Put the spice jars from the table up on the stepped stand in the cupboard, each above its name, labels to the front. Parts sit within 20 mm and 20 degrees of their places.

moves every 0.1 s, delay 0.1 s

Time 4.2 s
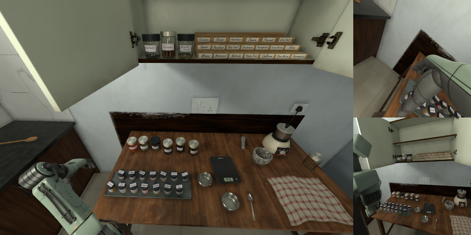C535 R372665346500600500497500600115t519487648i527625649m505626650r484626645e443647276 E499535

hold
B503500496
B510500487
B519500475
R501501504 B528499463
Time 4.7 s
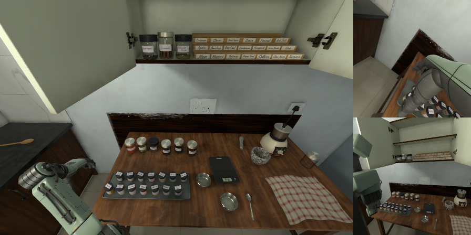C535 R372665346500600500497500600115t519487648i527625649m505626650r484626645e442648276 E499535

R502501504 B536498453
B541498447
R501500501 B545498444
B545498442
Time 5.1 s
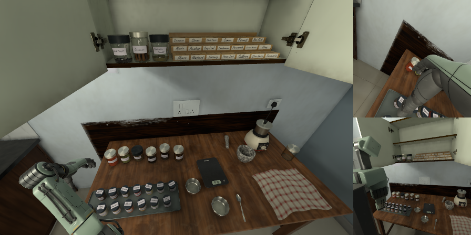C535 R372665346500600500497500600115t519487648i527625649m505626650r484626645e442647272 E499535

B544498442
R501500500 B541498446
B536498454
B528499464
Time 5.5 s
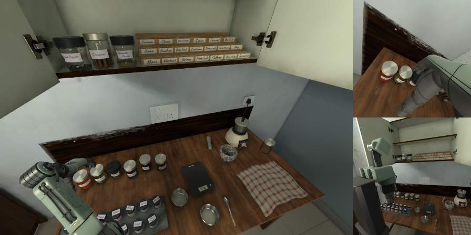C535 R372666346500600500497500600115t519487648i527625649m505626650r484626645e442647273 E499535

B519499476
R499498496 B510499487
R498498496
hold
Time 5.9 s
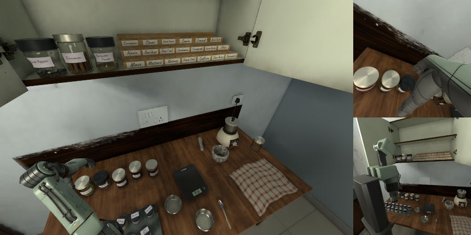C535 R372665346500600499497501600115t519487648i527625649m505626650r484626645e443647276 E499535

hold
hold
R501501501
hold
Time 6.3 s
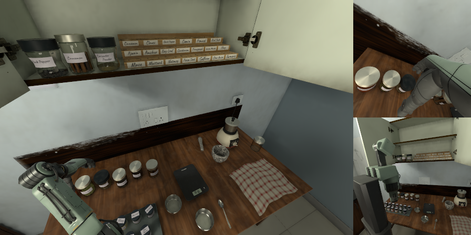C535 R372665346500600500497500600115t519487648i527625649m505626650r484626645e443647276 E499535

hold
B500500500
E510501
E535504
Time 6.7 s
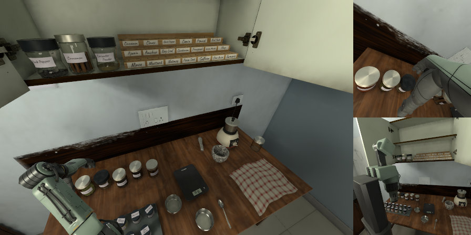C535 R372665346500600500498500600115t519487648i527625649m505626650r484626645e443647276 E499535

E565507
E585509
E584509
E562507
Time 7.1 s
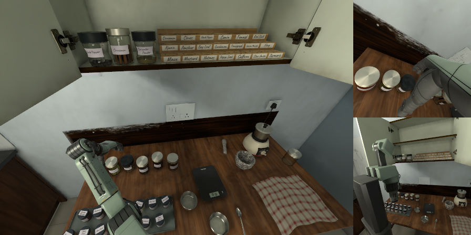C537 R408665376500600500524500597115t519487648i527625649m505626650r484626645e457647290 E514537

hold
hold
hold
hold
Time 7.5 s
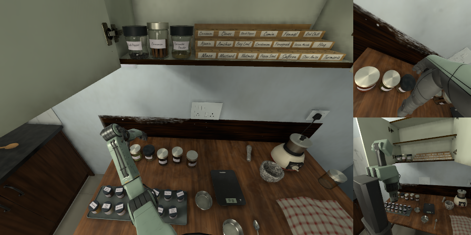C538 R433664389500600500540500592115t519487648i527625649m505626650r484626645e468646296 E524538

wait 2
R496501501501497496500t500501500i500499500m500499500r500499500
R492503501503493492500t500504501i500496501m500496500r500496500
R489504502504490490500t500507501i500493501m500492500r500493500
R489505502505489488500t500508501i500494501m500490500r500495500
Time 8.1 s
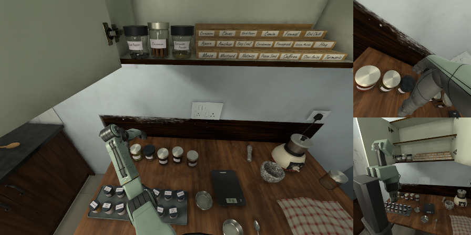C538 R432665390506600502535496594115t520489648i527623650m505624650r484625645e466646296 E524538

R488505502505489487500t500506500i500495500m500495500r500495500
R488506502505489488500t500504500i500497500m500496500r500495500
R488505502505489488500t500501500i500501500m500499500
R488506502505489488500t500507501i500498500m500496500
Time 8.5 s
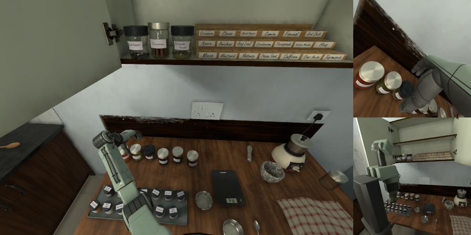C538 R427667391523597512517484597099t520497649i527616650m505616650r484617645e464647292 E524538

R488506502505489488500t500501500i500500499m500499500
R489506501505488487500t500502500i500500499
R489506501505488487500t500497500i500499500
R489506502505489488500t500498500
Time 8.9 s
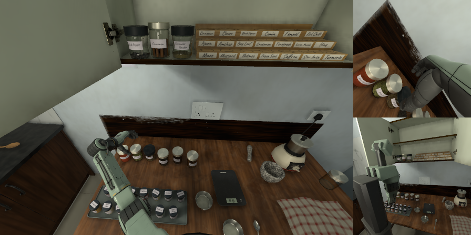C538 R423669393539589524496476597095t520500649i527615650m505614650r484615645e462648289 E524538

R488506502505489488500
R489506502505489488500
R489507502505488488500
R489507501505488488500
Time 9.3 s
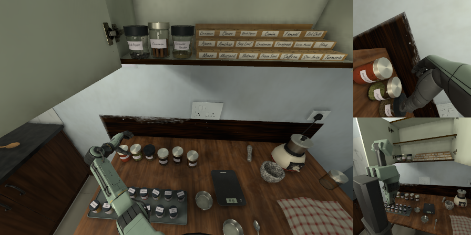C538 R418671394550578538475472592096t520498649i527614650m505614650r484615645e461650285 E524538

R490507501505489488500
R490506502505489488500
R490507502505488488500
R490507502505488488500
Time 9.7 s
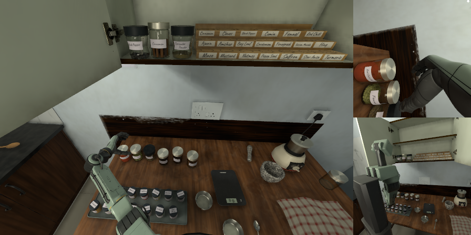C538 R414674396556565552454472584096t520498649i527614650m505614650r484615645e461652282 E524538

R490507502505489488500
R491507502505489487500
R491508502505488487500
R491508502505488488500
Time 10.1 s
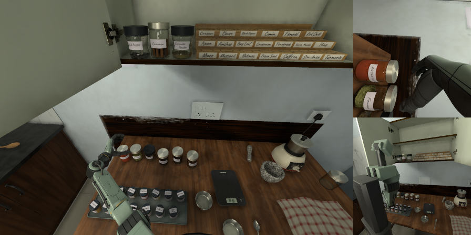C538 R409676397556549566435477572096t520498649i527614650m505614650r484615645e462653280 E524538

R491508502504489488500
R492508502504489488500
R492508502505489488500
R492509502505489488500
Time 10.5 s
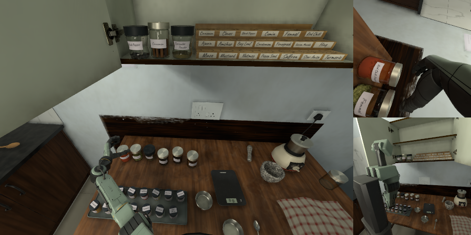C538 R405679399552534579420487558096t520498649i527614650m505614650r484615645e464655279 E524538

R492508503505488488500
R494508503504489489500
R497505501502494493500
hold
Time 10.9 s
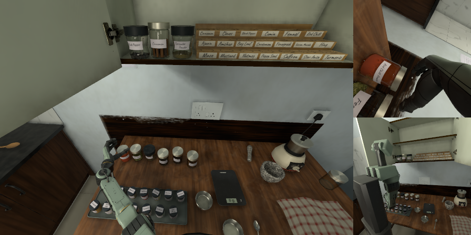C538 R401682400542519589410499543096t520498649i527614650m505614650r484615645e466656278 E524538

R499500500
hold
R500501500
R500507500
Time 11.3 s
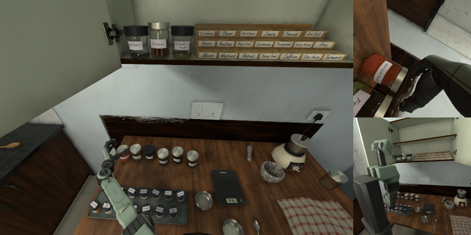C538 R401682400541517589409500542096t520498649i527614650m505614650r484615645e466656278 E524538

R500513500
R500520499500499500500
R500526499
R500527500
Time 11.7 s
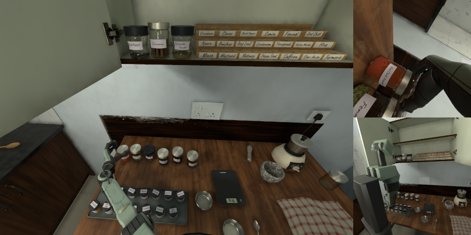C538 R401688400541517590409500542096t520498649i527614650m505614650r484615645e466655279 E524538

R499524500
R500519500
R500514500
R500507500
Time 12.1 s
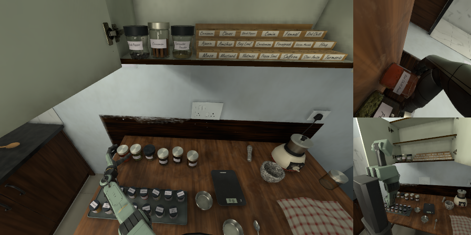C538 R401698400541517590409500541096t520498649i527614650m505614650r484615645e463653281 E524538

R500502500
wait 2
Ri500499500m500498500r500498500
Rt500504500i500496500m500495500r500495500
Rt500507500i500492500m500491500r500492500
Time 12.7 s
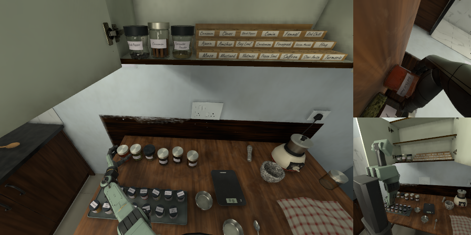C538 R400700400541518590409500541096t520498649i527613650m505614650r484615645e462652282 E524538

Rt500510500i500490500m500490500r500490500
Rt500510500i500489500m500489500r500489500
Rt500509500i500490500m500495500r500490500
Rt500508500i500496500m500501500r500495500
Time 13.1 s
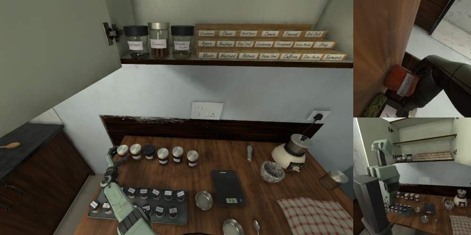C538 R400700400541518590409500541075t520508649i527602650m505602650r484603645e462652282 E524538

Rt500512500i500494500m500497500r500499500
Rt501528497i500486499m500491499r500497500
Rt503541492i500477497m500487498r500494500
hold
Rt503542491i500473496m500484497
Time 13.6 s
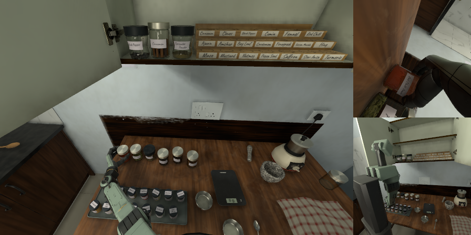C538 R400700400541518590409501541069t520512649i527600650m505601650r484601646e462652282 E524538

Rt502541491
Rt502539492i499474496m501485497
Rt501536494i499476497m501486498
R501499500t501531495i500479497m501488498r500495499
R501492500t501529496i500481498
R500484500t500527496i500482498m500489498
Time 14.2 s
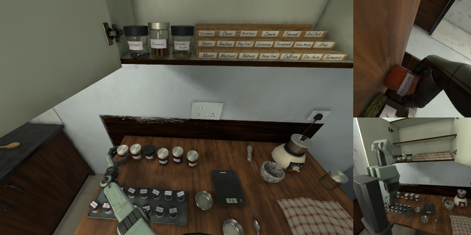C538 R400700400541518590409501541069t520512649i527600650m505600650r484601646e462652282 E524538

R498476499t498526497i500484499m500491499
R497471498
R497466496500500501500t498528496i500483498
R498461495t498531496i500482498m501490499r501496500
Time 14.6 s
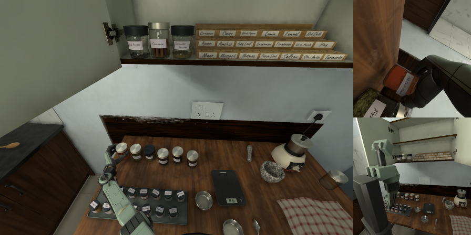C538 R400692400541518590409501541070t522511649i527599650m505600650r484600645e465655279 E524538

R503459493t498533495i499481498m501489498
R508459492501501500500
R514463492t498533495m500489498
R519467493
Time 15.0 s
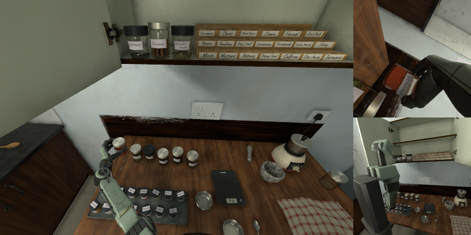C538 R401675397541519589409500541069t521511649i527599650m506600650r484600645e469658275 E524538

R528470493
R536469493501502499500
R543471493
R545472493501502500500
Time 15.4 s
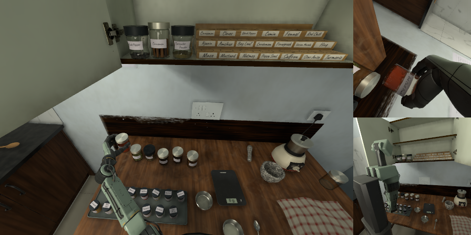C538 R413661394541518589409500542069t521511649i527599650m505600650r484600645e476662270 E524538

R547474494501503500500
R548475494
R548477494500502499500t497532495i500481498
R548477494500502499500
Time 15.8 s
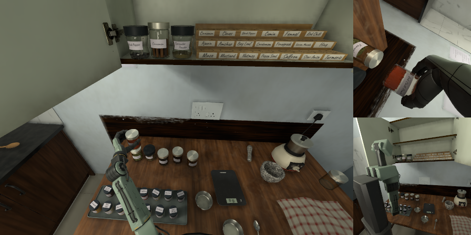C538 R433650391543518588410500544069t521511649i527599650m505600650r484600645e486666265 E524538

R548476494501503500500
R549477494
R549477495
R548476495500502499500
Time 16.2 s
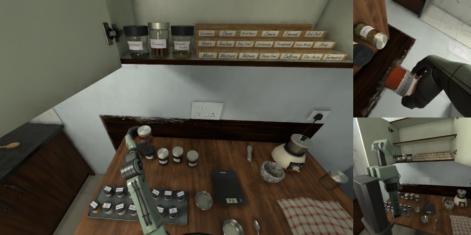C538 R454640388545518588411500546069t520511649i527599650m505600650r484600645e493669261 E524538

R547477494500503499500
R547477494
R548476495500502500500
R548475495500502500500
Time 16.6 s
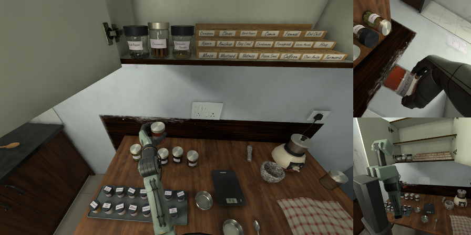C538 R475630385546517587412500547069t520511649i527599650m505600650r484600645e498669260 E524538

R548475494501503500500
R547475494
R546475495500502500500
R547475495
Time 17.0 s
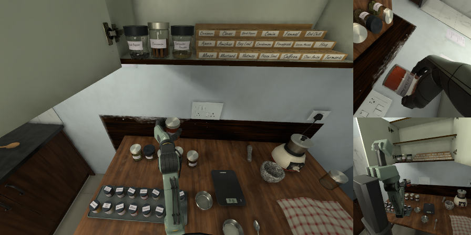C538 R496619383548517586413500549069t520511649i527599650m505600650r484600645e503669263 E524538

R547475495500502500500t499531496i500482498
R547475494500503500500
R546473494
R545472493500502500500
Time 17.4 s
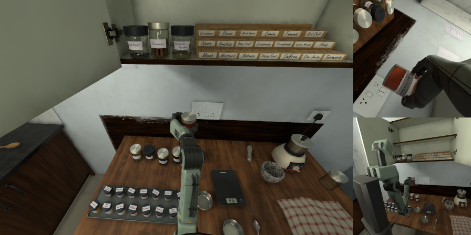C538 R516609380550517585414500551069t520511649i528599650m505600650r484600645e509666272 E524538

R545472493500502500500
R544472492500503500500t499532495i499482498
R543471491500503500500
R542470490500503500500
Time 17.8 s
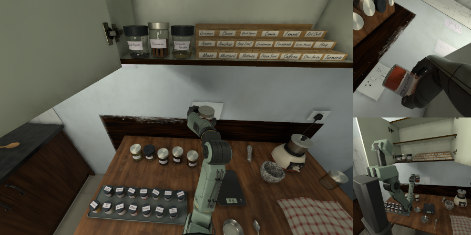C538 R536597377552517584415500552069t520511649i528599650m505600650r484600645e522661283 E524538

R542468490500503500500
R541468489500503500500
R541468489500503500500
R540468489500503500500
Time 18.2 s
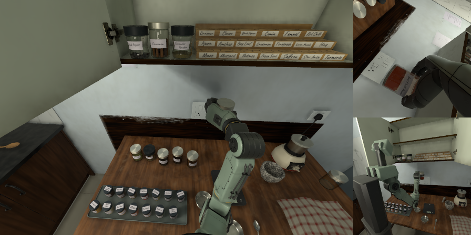C538 R555583373555517582417500555069t520511649i527599650m505600650r484600645e538651292 E524538

R540467489500503500500
R540466489500504500500
R540466488500504500500
R538467488500503500500
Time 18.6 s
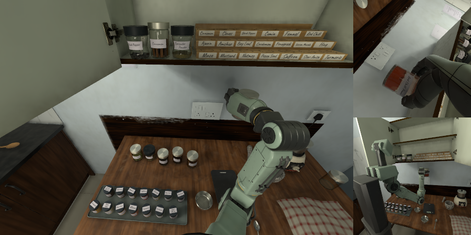C538 R573569368558518579419500559069t520511649i527599650m505600650r484600645e556638296 E524538

R536468490500503499500
R533471491500503499500
R527476493500502500500
R521481494500502500500
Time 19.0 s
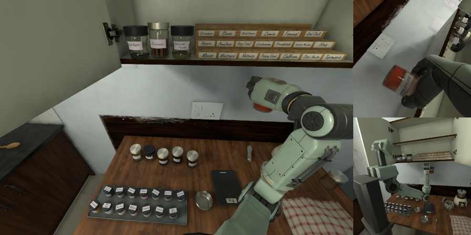C538 R589555364561518577422501562069t520511649i527599650m505600650r484600645e571625295 E524538

R511489496
hold
R499499500
hold
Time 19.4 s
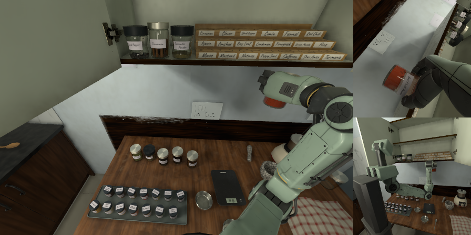C538 R595550362562518576423501563069t520511649i527599650m505600650r484600645e576620294 E524538

R500499500
R500496499e500496500
R500490499e500490500
R499483500e500484500
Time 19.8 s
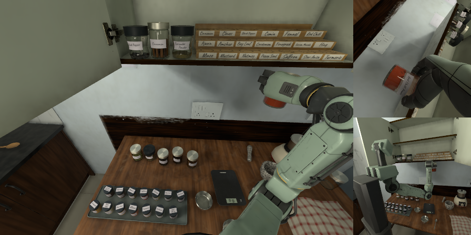C538 R595550362563518576423501564069t520511649i527599650m505600650r484600645e576620294 E524538

R499478500e501479500
R499473499t500531496m501490498r500496500e503474501
R500474499e503475501
R500478500e501478500
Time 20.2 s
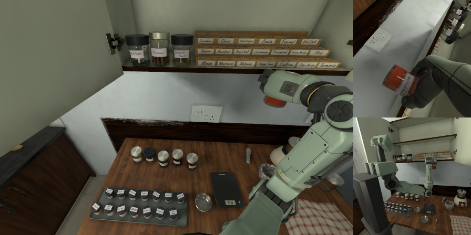C538 R595549362563518576423501564069t520511649i527599650m505600650r484600645e577619294 E524538

R500480500e500480499
R499480500e500480499
R499479499t499533495m500489498e500480499
R499478499e500478500
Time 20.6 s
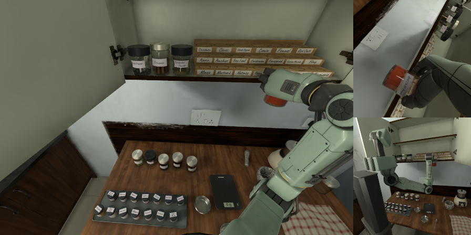C538 R595549362563518576423501564069t520511649i527599650m506600650r484600646e577618294 E524538

R500477499e501478500
R500479500e500480500
R499479500e500480500
R499480500e500480500
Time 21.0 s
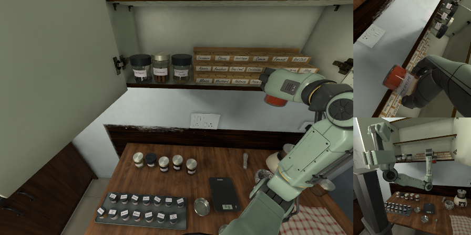C538 R595549362563518576423501564069t520511649i527599650m506600650r484600646e577618295 E524538

R499480500e500481499
R500484499t500532496e498484498
R500490499e498490497
hold
